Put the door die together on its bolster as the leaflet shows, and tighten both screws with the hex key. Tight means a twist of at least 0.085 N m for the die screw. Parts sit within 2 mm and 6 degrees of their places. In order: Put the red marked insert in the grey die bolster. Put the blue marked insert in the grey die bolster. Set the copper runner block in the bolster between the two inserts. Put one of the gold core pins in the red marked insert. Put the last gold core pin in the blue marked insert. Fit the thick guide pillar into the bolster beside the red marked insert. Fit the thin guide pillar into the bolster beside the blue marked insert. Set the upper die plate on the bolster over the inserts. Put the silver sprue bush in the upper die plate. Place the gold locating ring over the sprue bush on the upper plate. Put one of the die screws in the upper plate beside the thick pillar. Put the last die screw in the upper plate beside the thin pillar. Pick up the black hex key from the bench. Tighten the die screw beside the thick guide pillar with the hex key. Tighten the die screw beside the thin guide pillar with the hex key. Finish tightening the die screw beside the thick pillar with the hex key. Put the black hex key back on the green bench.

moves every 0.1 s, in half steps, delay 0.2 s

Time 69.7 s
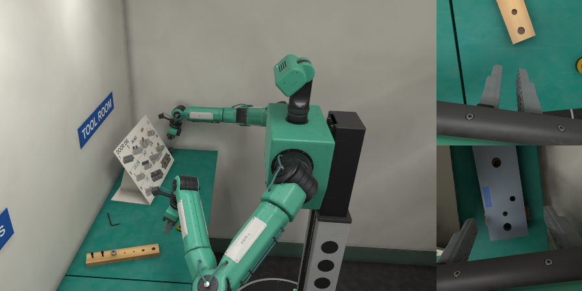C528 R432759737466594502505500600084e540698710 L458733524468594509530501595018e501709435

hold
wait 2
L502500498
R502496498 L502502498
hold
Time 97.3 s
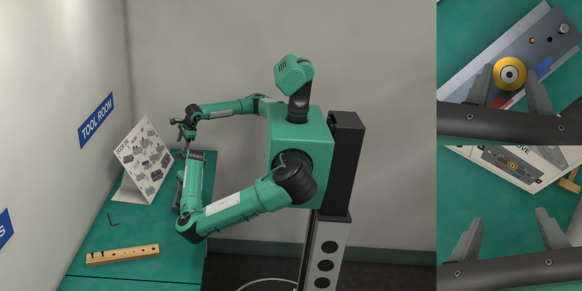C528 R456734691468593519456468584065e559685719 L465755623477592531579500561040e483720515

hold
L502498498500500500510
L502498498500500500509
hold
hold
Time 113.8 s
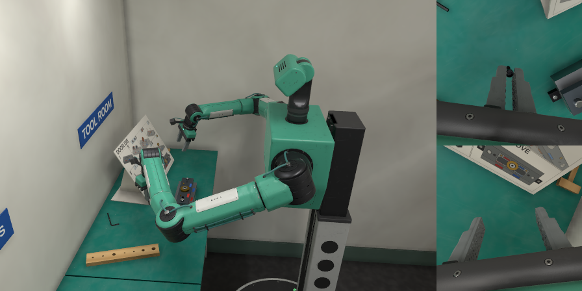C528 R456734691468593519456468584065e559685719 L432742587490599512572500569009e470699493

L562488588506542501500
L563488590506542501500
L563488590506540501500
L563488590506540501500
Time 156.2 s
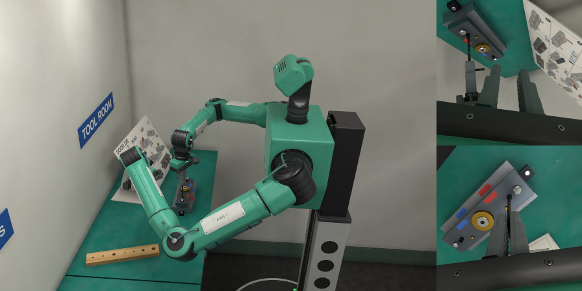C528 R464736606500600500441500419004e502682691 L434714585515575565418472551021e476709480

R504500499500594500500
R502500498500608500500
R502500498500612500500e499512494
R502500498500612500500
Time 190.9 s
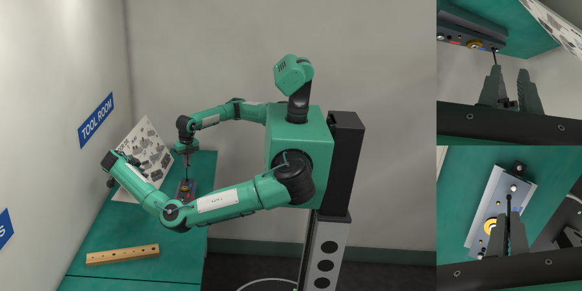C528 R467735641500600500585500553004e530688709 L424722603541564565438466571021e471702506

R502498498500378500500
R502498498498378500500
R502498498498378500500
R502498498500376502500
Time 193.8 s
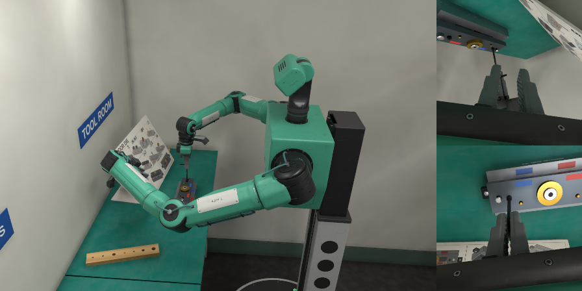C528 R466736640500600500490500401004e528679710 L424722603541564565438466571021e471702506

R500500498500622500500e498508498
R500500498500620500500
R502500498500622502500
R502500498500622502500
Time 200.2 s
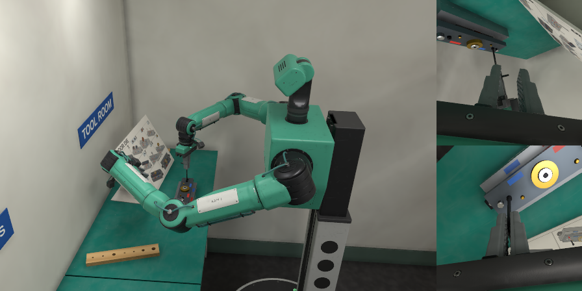C528 R466736640500600500442500419004e529681710 L424722603541564565438466571021e471702506

R502500498500620500500
R502500498500622500500
R502500498502622500500
R502500498502622500500
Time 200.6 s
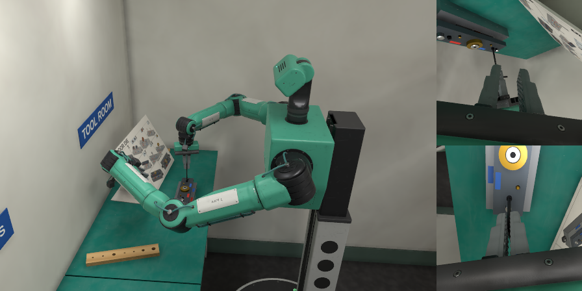C528 R466737640500600500400500491004e529682710 L424722603541564565438466571021e471702506

R502500500500620502500
R502500500500620502500e500504498
R502500500500620500500
R502500498500620500500
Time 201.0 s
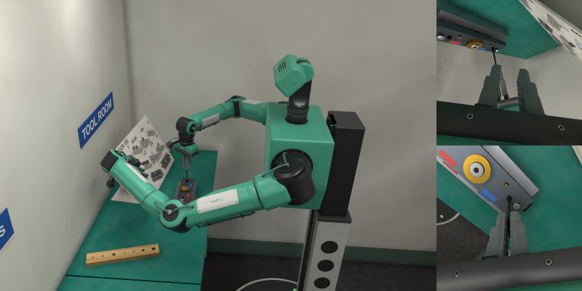C528 R466737640500600500429500570004e529685710 L424722603541564565438466571021e471702506

R502500498502620500500
R502500498502620500500
R502500500500622500500
R502500500500622500500
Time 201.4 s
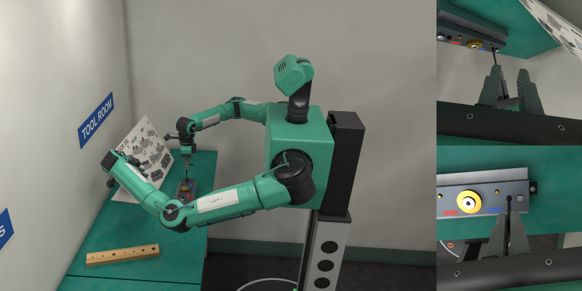C528 R466737640500600500507500600004e529686709 L424722603541564565438466571021e471702506

R502500500500620500500
R502500498500620500500
R502500498500622500500e499510496
R502500498502622500500
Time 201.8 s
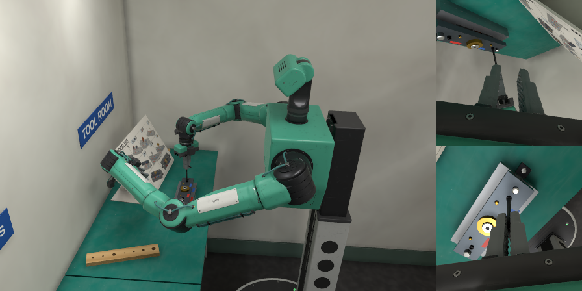C528 R467737641500600500573500568004e530689709 L424722603541564565438466571021e471702506

R502500498502620500500
R502500498500612500500
R502500500500572502500
R502500500500530502500
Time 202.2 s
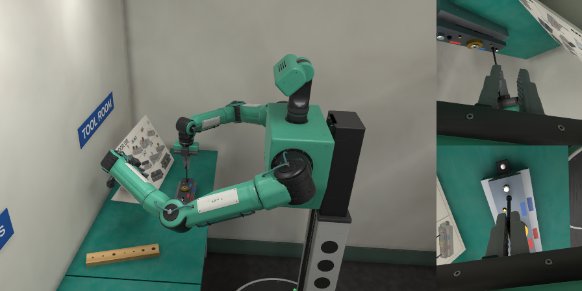C528 R467737640500600500598500478004e530692708 L424722603541564565438466571021e471702506

hold
R502500498
R502498498
R502492498
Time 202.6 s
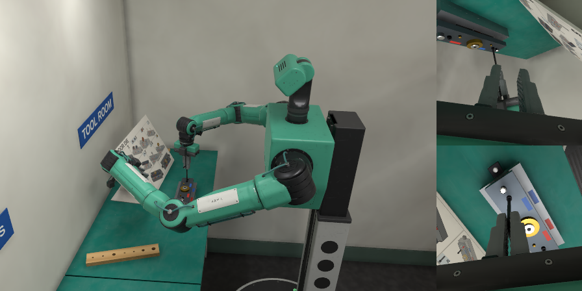C528 R467737641500600499590500456004e531693708 L425722603541564565438466571021e471702506

R502486498500490500500
R502486498502450500500
R502492498502406500500
R502496498500380500500
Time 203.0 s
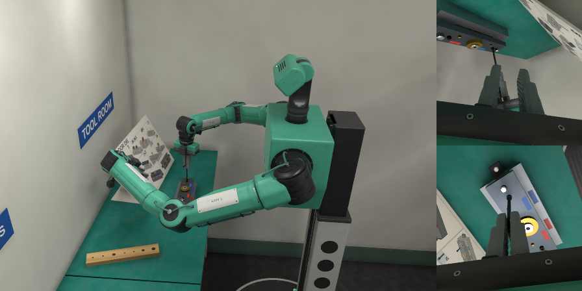C528 R467735641500600500592500461004e531693708 L424722603541564565438466571021e471702506

R502498500500376500500e497482505
R502498498500376500500
R502498498500378500500
R502498498500378500500
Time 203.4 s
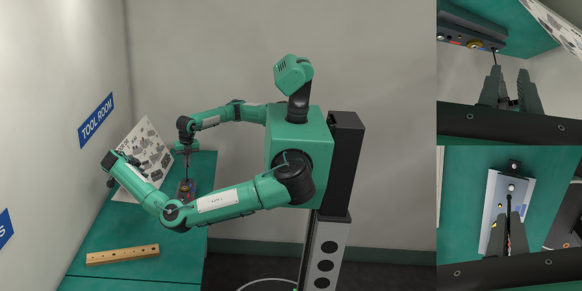C528 R467735641500600500591500543004e530690708 L424722603541564565438466571021e471702506

R502496498500376500500
R502496498500376500500
R502498498500378500500
R502498498500376500500
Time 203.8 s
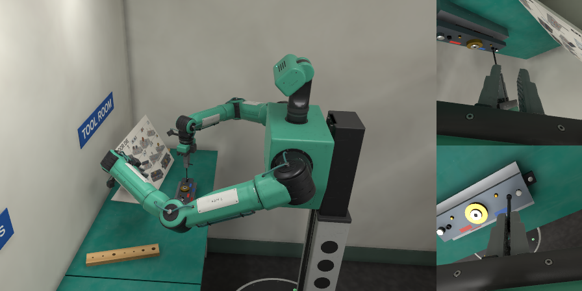C528 R467735640500600500525500597004e529687709 L424722603541564565438466571021e471702506

R502498498500376500500e497482505
R502498498500376500500
R502496498500376500500
R502498498500376500500
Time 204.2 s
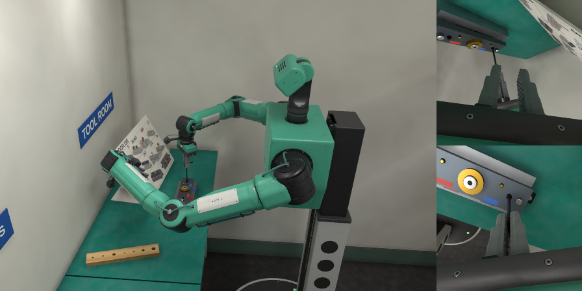C528 R466735641500600500441500580004e529685709 L424722603541564565438466571021e471702506

R502498498500378500500
R502498498500376500500
R502498498500376500500
R504498497500378500500
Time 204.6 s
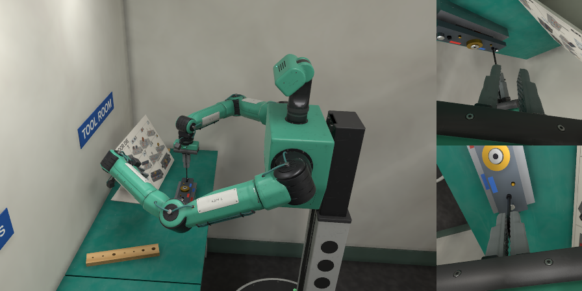C528 R466735640500600500400500505004e529683710 L424722603541564565438466571021e471702506

R504498497500376500500
R502496498500376500500
R502496498500376500500e494486501
R502498500500376500500
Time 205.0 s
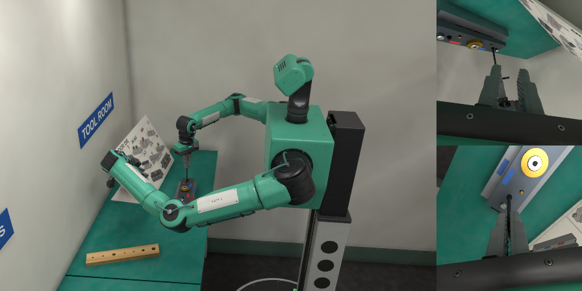C528 R467735640500600500425500434004e529682710 L424722603541564565438466571021e471702506

R502498500502384500500
R502498498502426500500
R502498498500470500500
hold
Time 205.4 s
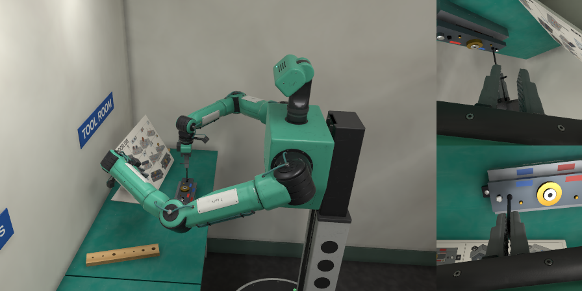C528 R467735640500600500509500400004e528679711 L424722603541564565438466571021e471702506

hold
R502504498
R502510498500502502500
R502508498500514502500
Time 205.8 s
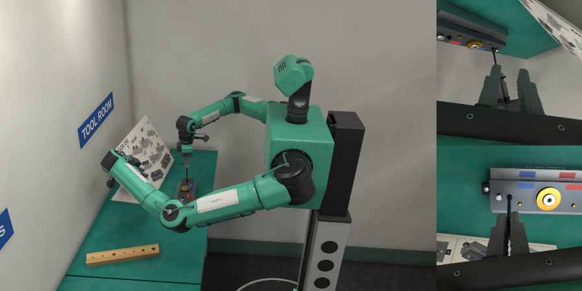C528 R467735641500600500515500401004e528679711 L424722603541564565438466571021e471702505

R502502498500534502500
R502500498500568500500
R502500498500600500500
R502500498500616500500
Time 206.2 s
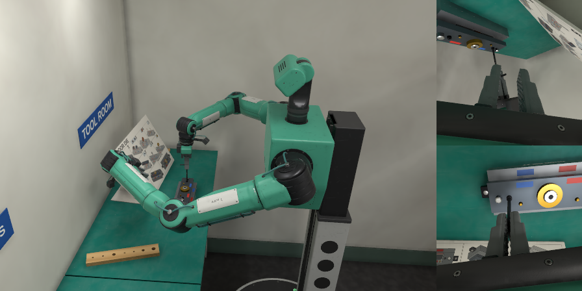C528 R467737640499600500498500400004e529680711 L424722603541564565438466571021e471702505

R502500498500622500500
R502500498500620502500e500508498
R502500498500620502500
R502500498500622500500
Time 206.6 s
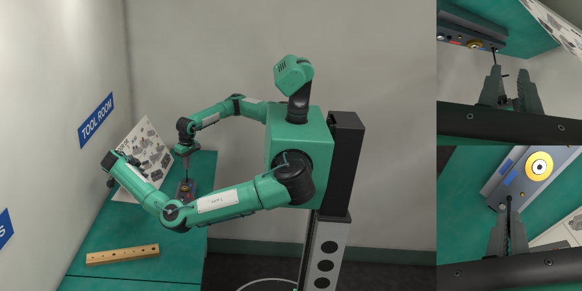C528 R466737640500600500425500434004e529682710 L424722603541564565438466571021e471702506

R500500498500620500500
R502500498500622502500
R502500498500620502500e500508498
R502500498498620502500
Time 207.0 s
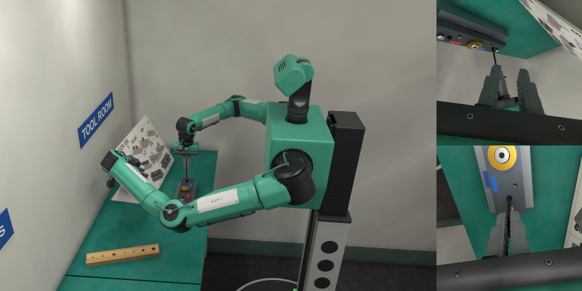C528 R466737640500600500401500514004e529684710 L424722603541564565438466571021e471702506

R502500498498620500500
R502500498500620500500
R502500498500620500500
R502500498500620502500
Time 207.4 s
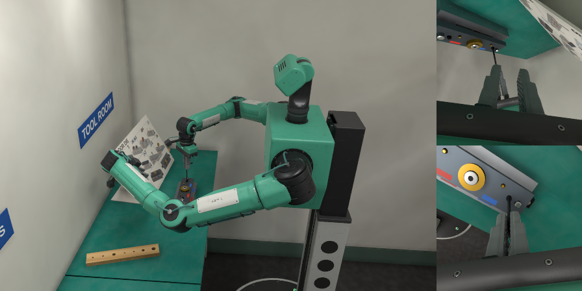C528 R467737640500600500447500585004e530686709 L425722603541564565438466571021e471702506

R502500498500620502500e500508498
R502500500498622500500
R500500500498612500500
R500500498500572500500
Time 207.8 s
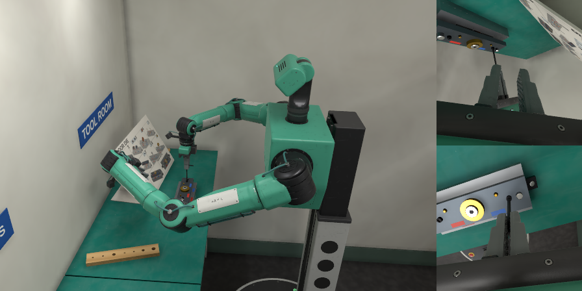C528 R467737640499600500529500596004e530688709 L425722603541564565438466571021e471702506

R502500498502528502500
hold
hold
R500500500500522500500
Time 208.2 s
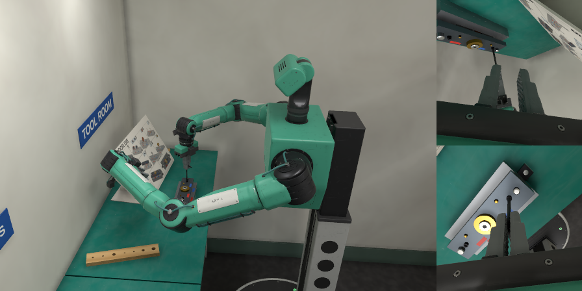C528 R467737640499600500567500574004e530690709 L424722603541564565438466571021e471702506

R500500500500540500500
R502500500500532500500
hold
hold
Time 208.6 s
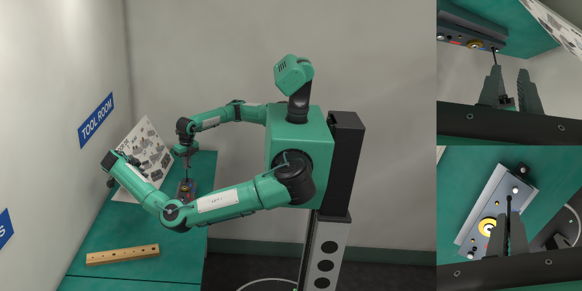C528 R467737640500600500579500562004e530690708 L424722603541564565438466571021e471702506

R502500498500522502500
R502500498500542502500
R502500498500532500500
hold
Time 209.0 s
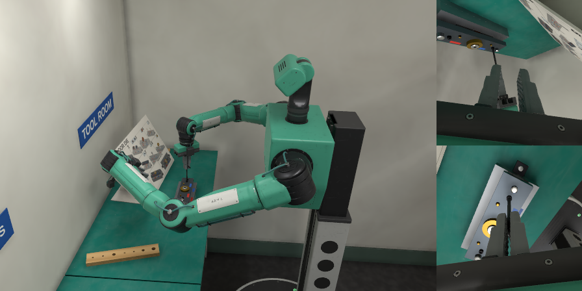C528 R467737640499600500586501551004e531691708 L424722603541564565438466571021e471702506

R502500498502502500500
hold
hold
R502500500500522500500
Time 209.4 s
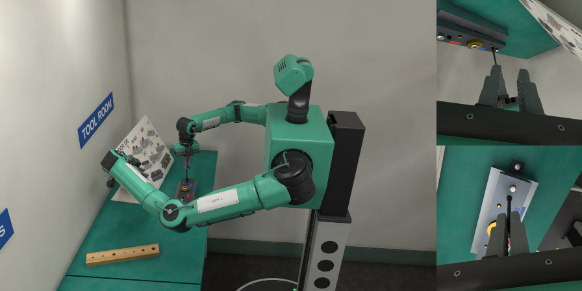C528 R467737640500600500591500542004e530691708 L424722603541564565438466571021e471702506

R502500500500540500500
R502500500500532500500
hold
hold
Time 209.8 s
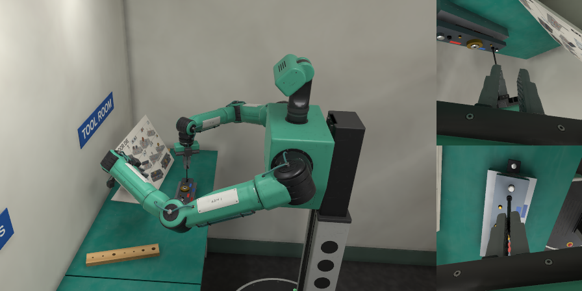C528 R467737640500600500596500529004e531692708 L424722603541564565438466571021e471702506

hold
R502500498500522500500
R502500498500540500500
R502500498500532500500
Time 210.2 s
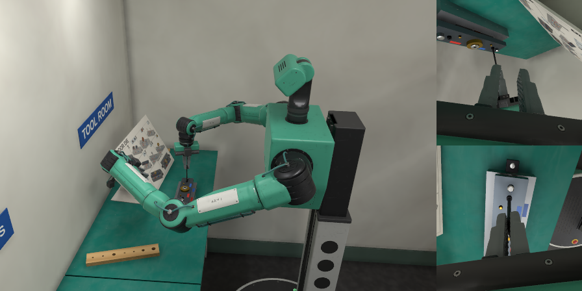C528 R467737641500600500597500522004e531692708 L424722603541564565438466571021e471702506

R502500498502514500500
hold
hold
R502500500500522500500e500498502
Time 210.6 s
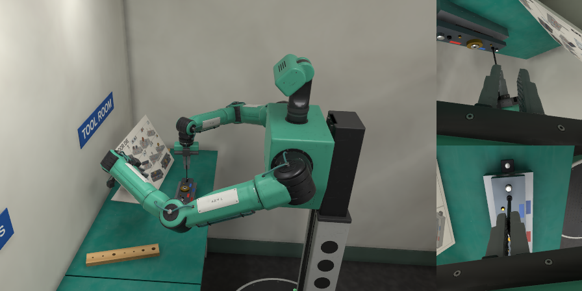C528 R467737640500600500600500504005e531693708 L424722603541564565438466571021e471702506

R502500500500542500500
R504500499500534500500
hold
hold
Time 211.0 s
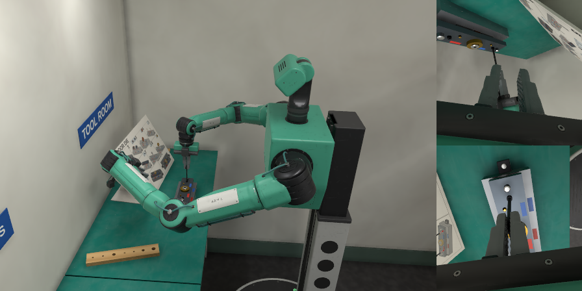C528 R467737640500600500599500487005e531692708 L424722603541564565438466571021e471702506

R502492498
R502486498502494500500
R502484498502454500500
R502484498500408502500
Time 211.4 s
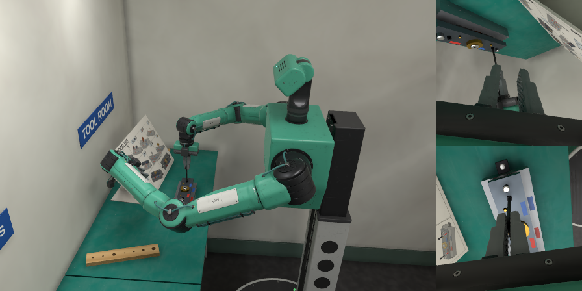C528 R467737641500600500599500485005e531693708 L424722603541564565438466571021e471702506

R504494497500384500500
R502498498500380500500
R500498498500380500500
R502498498500380500500
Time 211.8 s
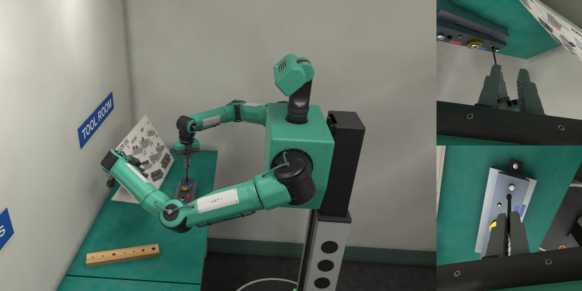C528 R467735640500600500588500547004e530691708 L425722603541564565438466571021e471702505

R502498500502380502500e496486503
R502498500502378502500
R502496498500378500500
R502498498500386498500
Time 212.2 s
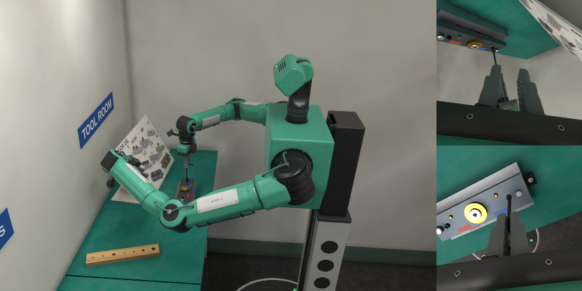C528 R467735641499600500522500597004e530688709 L424722603541564565438466571021e471702506

R502498498500428500500
hold
R504498497500494500500
R502498498
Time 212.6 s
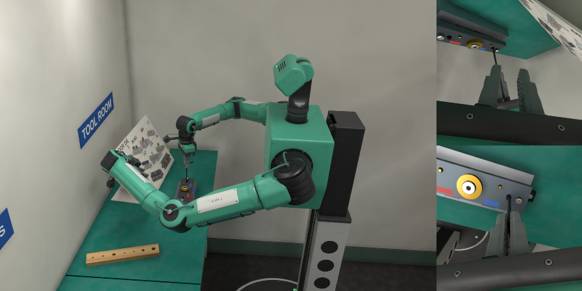C528 R466735641499600500459500591004e530686709 L424722603541564565438466571021e471702506

hold
hold
R502504498
R502512498502502500500
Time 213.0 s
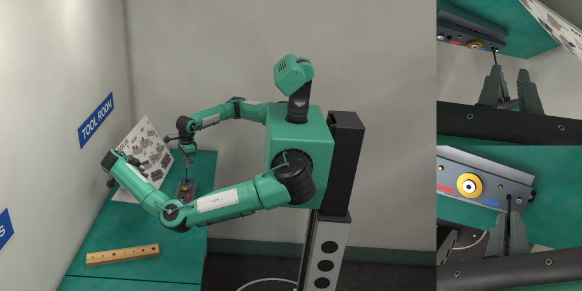C528 R466735641500600500458500591004e530686709 L424722603541564565438466571021e471702506

R502510498502514500500
R502506498500530500500
R502506498498548500500
R502506500500556500500
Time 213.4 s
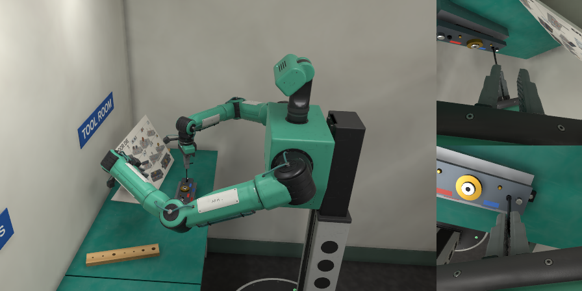C528 R466736640500600501464499593004e529687709 L425722603541564565438466571021e471702506

R504506497500540500500
hold
hold
R502504500
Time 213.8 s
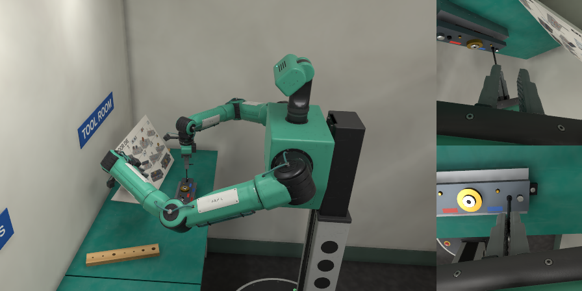C528 R466736640500600500492500600005e529688709 L424722603541564565438466571021e471702506

R502502500
R502492500
R504480499500498500500e494490499
R506470499500484500500e494480503
R508468499500466500500e496484503
R508478499500460500500e501490504
